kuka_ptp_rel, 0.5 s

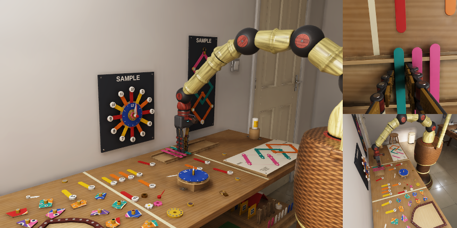R joints -12 54 25 55 -1 46 7, 758 150 32, 0 -1 -100, -9 100 -1, 22. Torso joints 263. Base. Camera -344 1097 527, 77 -60 -21, -62 -79 1

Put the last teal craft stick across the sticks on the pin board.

PTP_REL {A1 0.15, A2 -0.11, A3 0.09, A4 0.10, A5 0.58, A6 -0.20, A7 -0.56}
GRIP(15.5)
